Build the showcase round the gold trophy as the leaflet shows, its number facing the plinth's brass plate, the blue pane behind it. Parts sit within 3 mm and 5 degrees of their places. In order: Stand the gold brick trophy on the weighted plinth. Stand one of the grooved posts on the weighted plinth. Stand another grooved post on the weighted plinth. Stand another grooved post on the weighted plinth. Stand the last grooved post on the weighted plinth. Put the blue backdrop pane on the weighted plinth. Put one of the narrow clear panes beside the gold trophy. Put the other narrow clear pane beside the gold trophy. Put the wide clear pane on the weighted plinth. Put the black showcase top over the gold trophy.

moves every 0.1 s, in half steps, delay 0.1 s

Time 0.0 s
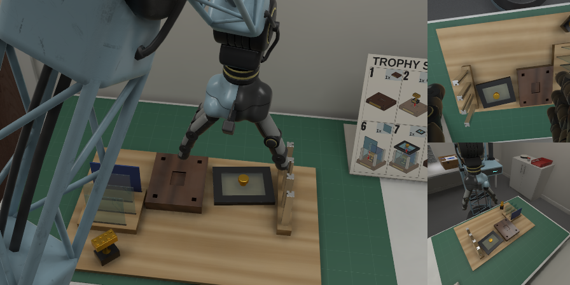C544 R515674423500600500403500526152t500408676i530590678m500590678r470590678e487533336

hold
Ri500503499r500503499
Ri500513494r500513494
Ri500520490r500520490
Ri500527483r500527483
Ri500521485r500521485
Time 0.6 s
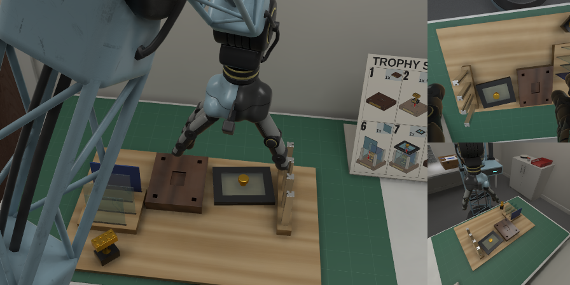C544 R515674423500600500403500526152t500408676i530606671m500590678r470606671e487533336

Ri500514489r500514489
Ri500507494r500507494
hold
hold
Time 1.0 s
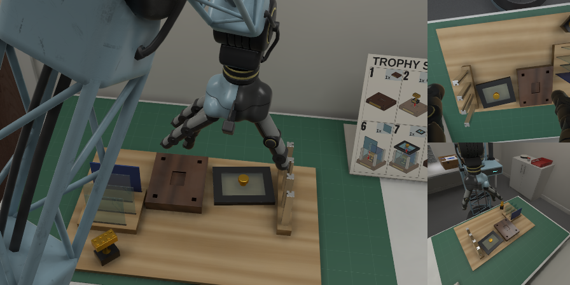C544 R515674423500600500403500526152t500407676i530624657m500590678r470624657e487533336

R497500499500498500500t500504500m500497500
R490500497500496500500t500507500m500493500
R481500494500492500500t500510500m500490500
R469500492500488500500t500510499m500490499
R464498490500486500500t500509499m500490499
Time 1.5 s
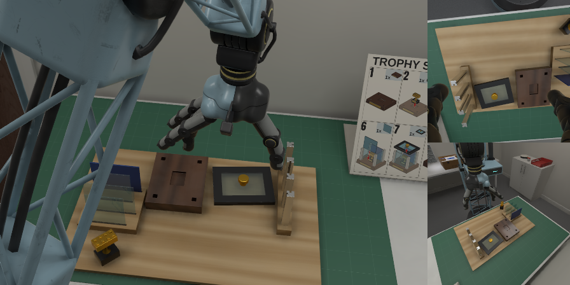C544 R513674422500600500403500523145t500415676i530625657m500583679r470625657e486533336

R460500489500484500500t500508500m500490500
R459500488501484502500t500507500m500490500
R457500488501484502500t500506500m500489500
R459498488501484502500t500507500m500489500
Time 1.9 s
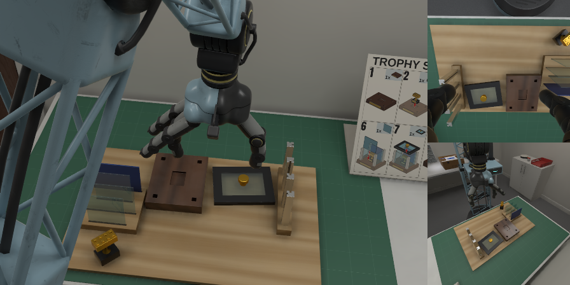C544 R505674420500600500401500512121t500425676i530625657m500570678r470625657e482531334

R458500490498484501500t500507500m500489500
R460500489498484501500t500508499m500489500
R460500489501484502500t500509500m500489500
R459500488501482502500t500509500m500489500
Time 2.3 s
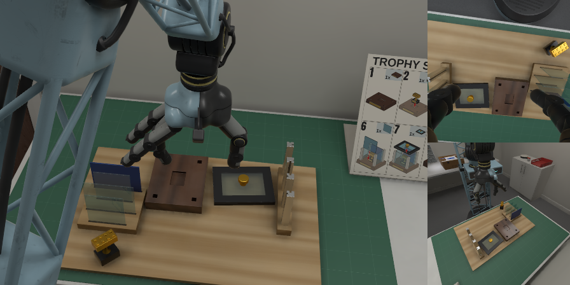C544 R496674417500600500400500500100t500433676i530625657m500556678r470625657e479529332

R459502488501482502500t500509500m500489500
R457508488498484501500t500509500m500495500
R457514488500484500500t500509500m500495500
R460524489500484500500t500509500
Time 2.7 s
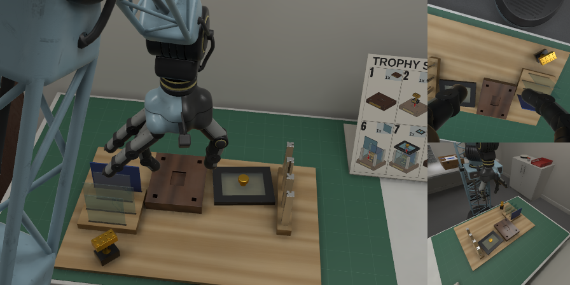C544 R488675415499600500401499488078t500442676i530625657m500544678r470625657e475528330

R462534489501484502500t500510500m500497500
R459540488499484503500t500501500m500499500
R457540488501482502500t500507499i500497503m500486498r500497503
R457538488500482500500t500502500i500501500m500499500r500501500
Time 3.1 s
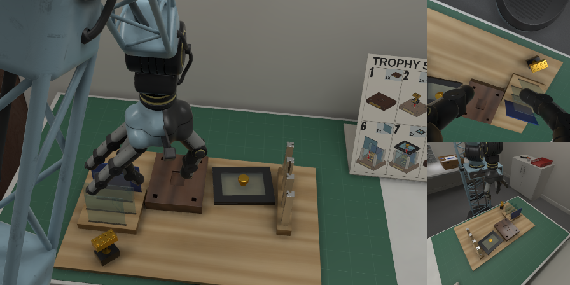C544 R480681412498600500403498476066t500452676i530625657m500541678r470625657e476528332

R460538489500484500500t500505500
R460540489500484500500i500501499r500501499
R459540488501484502500t500503500
R459538488501484502500
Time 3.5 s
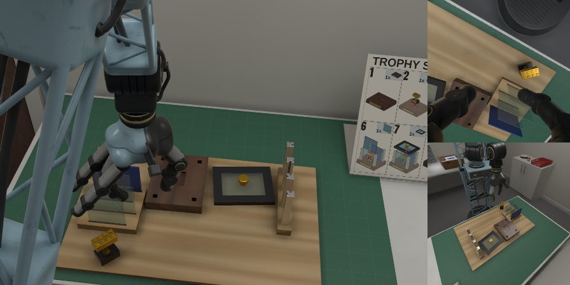C544 R471690410499600499406498465060t500455676i530624658m500539678r470624658e477530337

R459538488498484501500i500502498r500502498
R460538489498482501500
R458540490500484500500
R459540488501484502500
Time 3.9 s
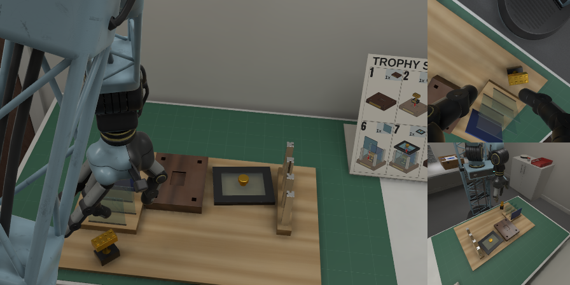C544 R462698407498600498411498454060t500457676i530623659m500540678r470623659e478533344

R457538488501484502500
R463536488500484500500
R469534490500486500500
R476526494500490500500
